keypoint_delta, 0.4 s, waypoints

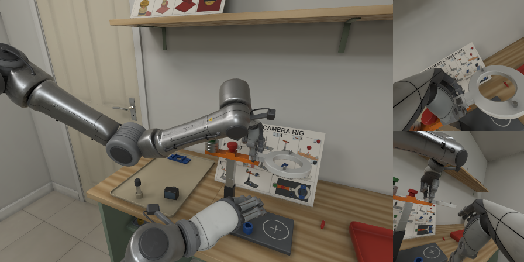R 91 400 416, 49 66 57, 76 -64 10, 104, tips 9 -10 133, 25 112 135, 6 113 135, -11 113 131. L 182 337 616, 13 99 -6, -44 0 -90, 23, tips 15 -30 134, 28 -68 135, 8 -70 135, -11 -46 60. Base. Camera 624, 0 38 92, 100 1 0

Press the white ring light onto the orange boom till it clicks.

R499500500502500499501498500t500500500i500500500m500500500r500500500 L500497500509500512496500485t509445467i493529487m497529485r500500500 B500500500
